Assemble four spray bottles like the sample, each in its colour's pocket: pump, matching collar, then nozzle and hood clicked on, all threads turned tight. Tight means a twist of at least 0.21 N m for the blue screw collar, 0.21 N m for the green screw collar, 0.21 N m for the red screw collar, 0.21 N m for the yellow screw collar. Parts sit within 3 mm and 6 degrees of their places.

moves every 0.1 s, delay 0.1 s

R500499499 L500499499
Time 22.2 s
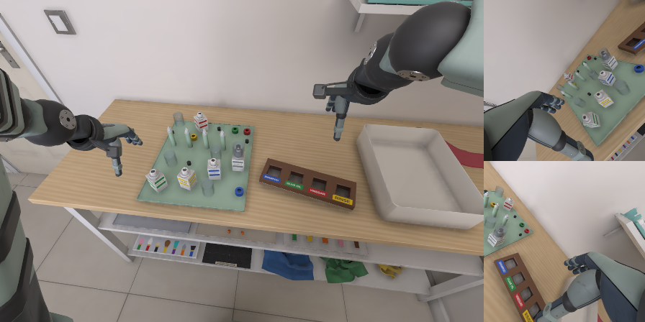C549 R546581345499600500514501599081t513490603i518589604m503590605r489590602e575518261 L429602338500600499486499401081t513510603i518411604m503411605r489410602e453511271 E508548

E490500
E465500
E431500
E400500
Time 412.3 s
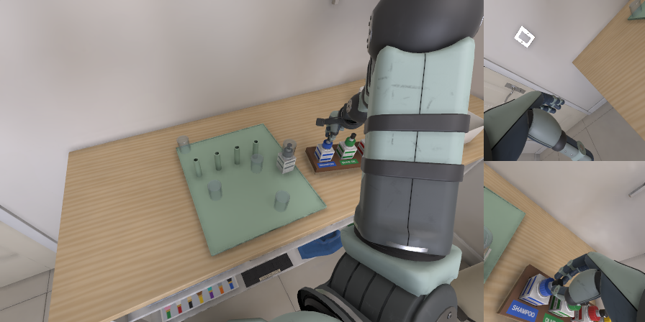C549 R564622377500600500514500599010t512527605i520549606m505551605r492535548e540522309 L373602269501600500554499416081t513510603i518411604m503411605r489410602e435511233 E467548

R500498499t500499500i500501500m500501500
R500491498t500497500i500503500m500503500
R502483499t500493499i500509499m500507500r500499502
R511477500t500493500i500510500m500508501r500499505
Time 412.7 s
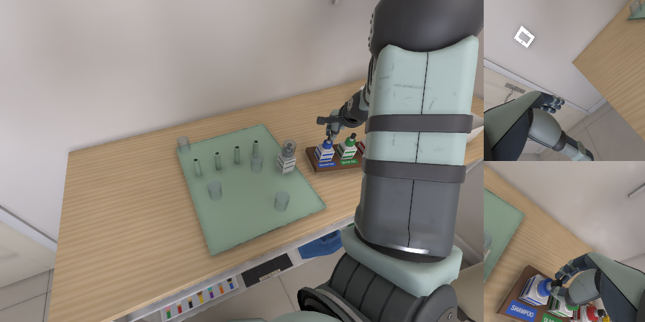C549 R564620377500600499514501599014t512525605i520551606m505553605r492535548e540522308 L373602269501600500554499416081t513510603i518411604m503411605r489410602e435511233 E467548

R523477502i500507500m500505501
R533486504500499501500t501498500r500500505
R539498505
R533510504
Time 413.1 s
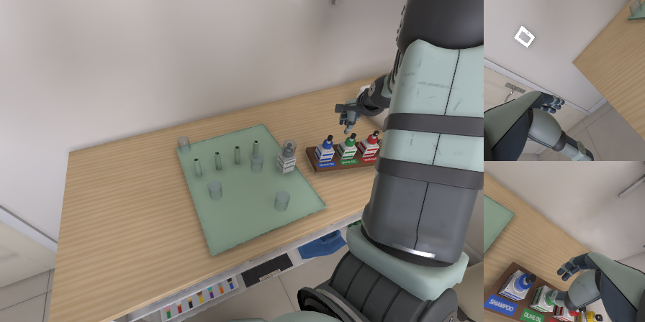C549 R575613379500600500513501599027t512520604i520559606m505559605r492534554e546520306 L373602269501600500554499416081t513510603i518411604m503411605r489410602e435511233 E467548

R522518503r500500501
R511520501
R503516500
R499509498
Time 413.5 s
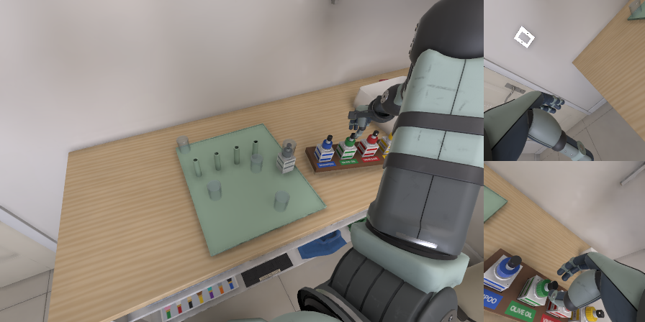C549 R583621380500600499513501599027t513520604i520559606m505559605r492534555e554525310 L373602269501600500553499416081t513510603i518411604m503411605r489410602e435511233 E467548

R499502498
hold
hold
Rt500501501i500497500m501498500
R500500499500501500500t500504501i500494500m501495500
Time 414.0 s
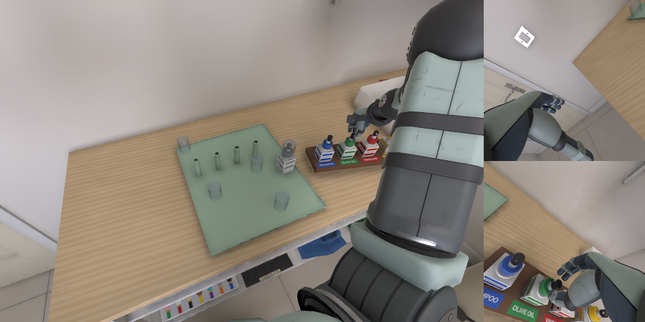C549 R583622380500600500514500599027t513520604i520559606m505559605r492534555e554526311 L373602269501600500554499416081t513510603i518411604m503411605r489410602e435511233 E467548

Rt500504500i500494500m500495500
Rt500506500i500493500m500494500
Rt500505500i500494500m500494500
Rt500505500i500494500m500494500
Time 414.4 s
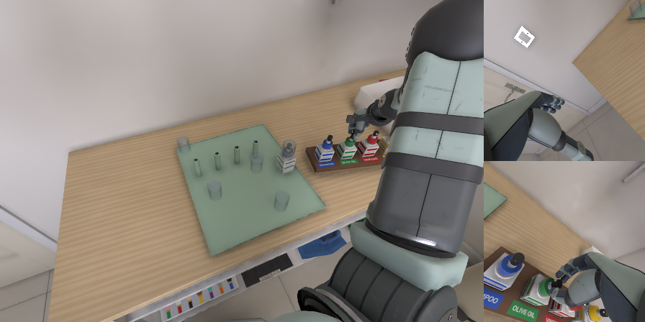C549 R583622380500600499514501599016t513524605i520552606m505553606r492534555e554527311 L373602269501600500553499416081t513510603i518411604m503411605r489410602e435511233 E467548

Rt500505500m500495500
Rt500503499i500497499m500499499
Rt500508497i499496498m500498498r500500499
R500498499t501512495i499494497m500496497r500500497
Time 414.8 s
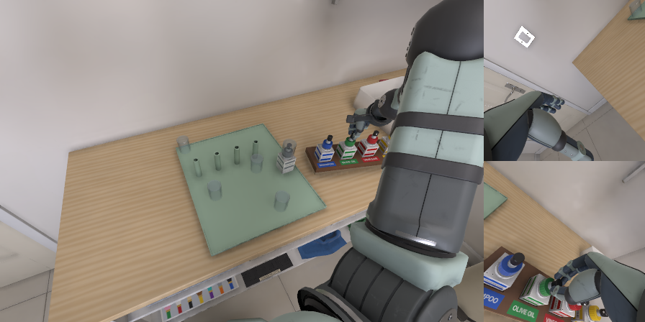C549 R583622380500600499514501599010t513526605i520548606m505549606r492534555e554527311 L373602269501600500554499416081t513510603i518411604m503411605r489410602e435511233 E467548

R500495498t501513496m499495498
R500492498500499500500i499494498m499494498
R500493498i498493498r500500498
R500496499r500500498
